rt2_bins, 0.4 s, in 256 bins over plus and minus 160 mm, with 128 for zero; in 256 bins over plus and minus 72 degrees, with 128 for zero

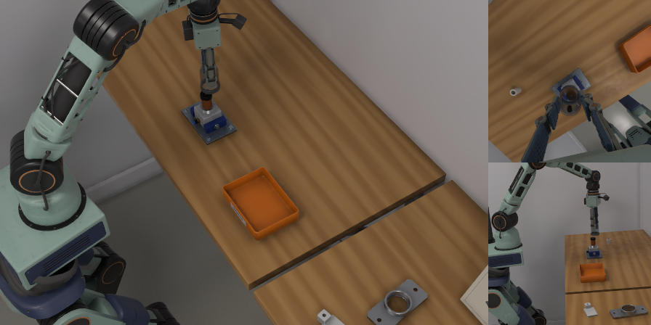R 518 45 171, 0 0 -100, -49 -87 0, 45. Camera -272 -1069 1499, 39 49 -78, 76 -65 -3

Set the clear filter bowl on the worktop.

0 164 112 117 127 128 51 190
